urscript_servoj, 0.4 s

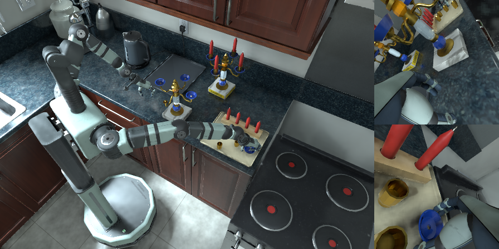R joints 98 25 -20 33 -10 -27 20, 660 -539 18, 0 0 -100, 82 -58 0, 66, tips 13 0 105, 20 79 106, 5 79 105, -8 34 55. L joints 144 18 17 125 1 7 -43, 460 107 89, 1 1 -100, -76 65 0, 45, tips 13 -11 104, 20 -68 105, 5 -68 105, -8 -34 56. Torso joints 767. Base. Camera -92 -902 1212, 40 47 -78, 75 -66 -1
servoj([1.7053, 0.4443, -0.3458, 0.5749, -0.1678, -0.4672, 0.3512]) # right
rq_move(46) # right
set_thumb([0.013, 0.000, 0.105]) # right
set_index([0.020, 0.079, 0.106]) # right
set_middle([0.005, 0.079, 0.105]) # right
set_ring([-0.008, 0.034, 0.055]) # right
servoj([2.5212, 0.3177, 0.3020, 2.1883, 0.0135, 0.1201, -0.7591]) # left
rq_move(114) # left
set_thumb([0.013, -0.011, 0.104]) # left
set_index([0.020, -0.068, 0.105]) # left
set_middle([0.005, -0.068, 0.105]) # left
set_ring([-0.008, -0.034, 0.056]) # left
set_torso([0.767])
set_base([0.000, 0.000, 0.0000])

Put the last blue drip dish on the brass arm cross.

servoj([1.7052, 0.4443, -0.3463, 0.5779, -0.1681, -0.4641, 0.3506]) # right
rq_move(62) # right
set_thumb([0.013, 0.002, 0.105]) # right
set_index([0.020, 0.075, 0.106]) # right
set_middle([0.005, 0.074, 0.105]) # right
set_ring([-0.008, 0.035, 0.055]) # right
rq_move(113) # left
set_thumb([0.013, -0.010, 0.104]) # left
set_base([0.000, 0.000, 0.0004])
